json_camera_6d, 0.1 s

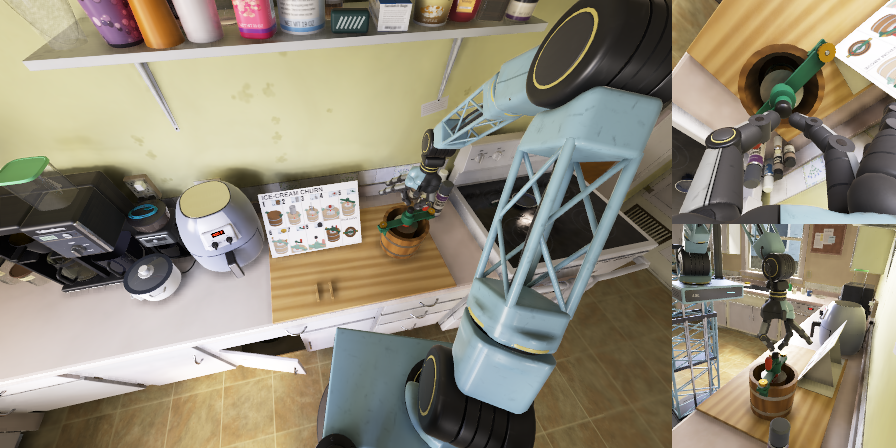R 300 -81 977, -3 58 82, -85 -44 28, 11, tips 0 -17 176, 30 125 156, 0 17 178, -30 124 157. Camera 1027, 0 -60 -80
{"arm": {"position": [0.300, -0.081, 0.977], "rotation": [-0.525, 0.686, -0.504, -0.851, -0.442, 0.284], "gripper": 0.011, "thumb": [0.000, -0.017, 0.176], "index": [0.030, 0.125, 0.156], "middle": [0.000, 0.017, 0.178], "ring": [-0.030, 0.124, 0.157]}}

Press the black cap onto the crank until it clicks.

{"arm": {"position": [0.300, -0.079, 0.980], "rotation": [-0.525, 0.686, -0.504, -0.851, -0.442, 0.283], "gripper": 0.003, "thumb": [0.000, -0.012, 0.176], "index": [0.030, 0.125, 0.157], "middle": [0.000, 0.013, 0.178], "ring": [-0.030, 0.124, 0.157]}}
